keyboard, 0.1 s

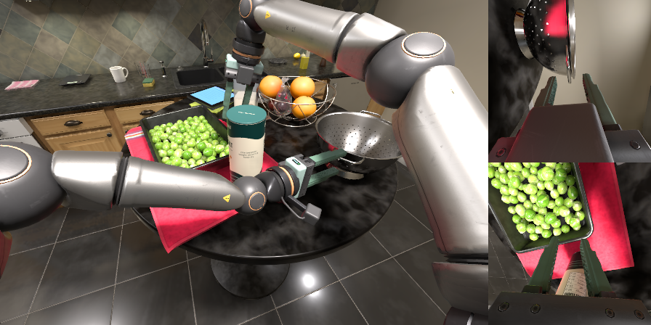R -28 248 486, -23 97 2, 97 22 12, 33. L 205 291 341, 87 8 48, 5 -100 7, 40. Camera 416, 0 65 76, 100 0 0

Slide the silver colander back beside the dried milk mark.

R> d20 r4 s6 i1 q3 l1 L> a17 r6 s9
